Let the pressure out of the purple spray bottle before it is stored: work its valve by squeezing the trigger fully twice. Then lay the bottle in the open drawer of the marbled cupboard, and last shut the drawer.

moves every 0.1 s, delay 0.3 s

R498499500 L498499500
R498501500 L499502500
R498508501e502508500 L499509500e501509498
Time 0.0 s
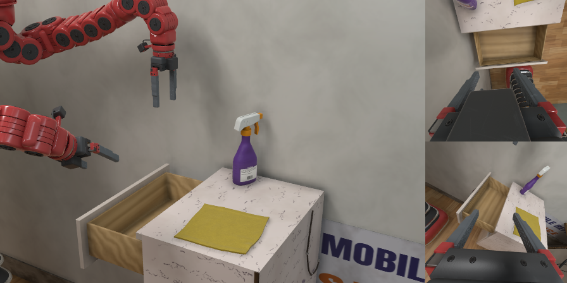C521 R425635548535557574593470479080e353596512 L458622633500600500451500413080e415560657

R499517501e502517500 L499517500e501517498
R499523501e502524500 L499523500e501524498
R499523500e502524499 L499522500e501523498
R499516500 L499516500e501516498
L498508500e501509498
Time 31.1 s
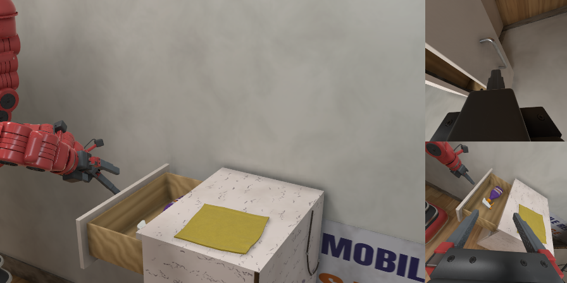C521 R425643548535557574593470479080e353604512 L419699630562577517440532573000e328655614

L535500480e536499487
L545499474e545498486
L553499469e552497486
L557499467
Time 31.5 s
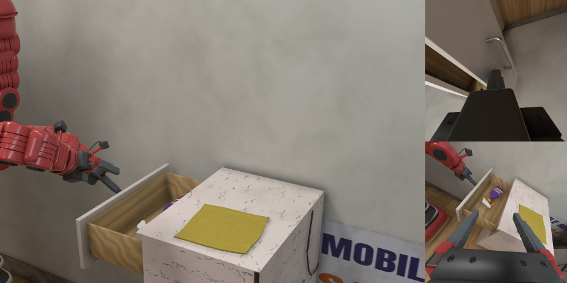C521 R425643548535557574593470479080e353604512 L424700627562577518440532573000e333656612

L559498466
L559498466
L559497466
L557497468
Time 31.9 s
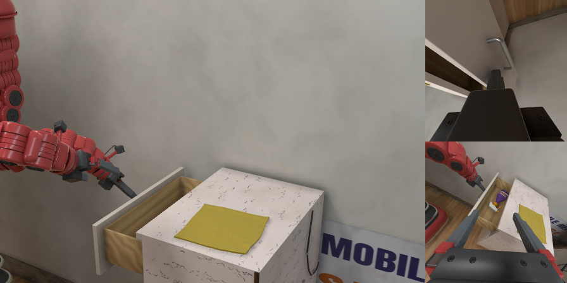C521 R425643548535557574593470479080e353604512 L439700619561577518440531573000e348656608

L549497473
L540497479
L529497484
L522497488
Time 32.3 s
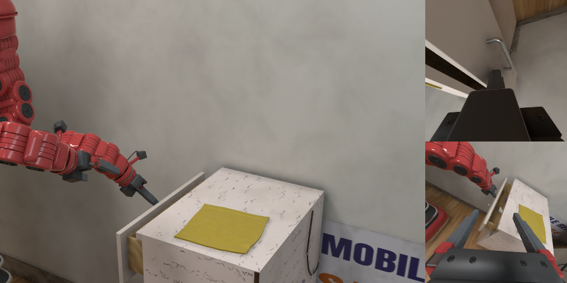C521 R425643548535557574593470479080e353604512 L457700608561577518439531573000e367654607

L518497489
L516498491
L511498494499500499500
hold
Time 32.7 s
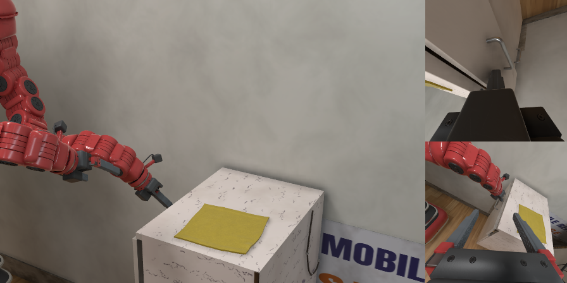C521 R425643548535557574593470479080e353604512 L468700602561577518439531573000e379651608

hold
hold
hold
L496496503
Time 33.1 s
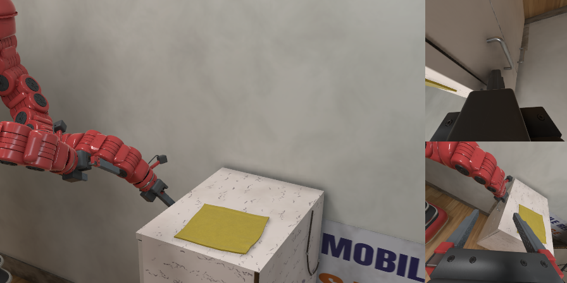C521 R425643548535557574593470479080e353604512 L471700601561577518439531573000e384649608

L487492508
L475485514
L464478520500501499524e459501492
L460471523e458496490
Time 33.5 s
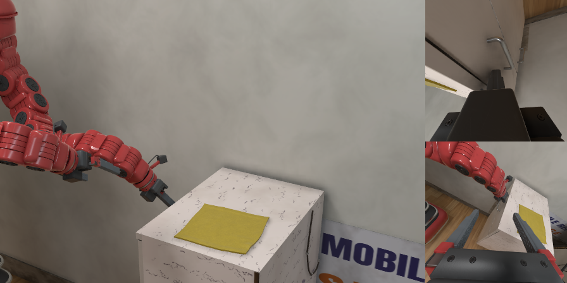C521 R425643548535557574593470479080e353604512 L471699601562577517440532573000e382649608

L462468524501499500540
R499499501 L468472521501499501540
L476477516501499501540
L484487510501499501540
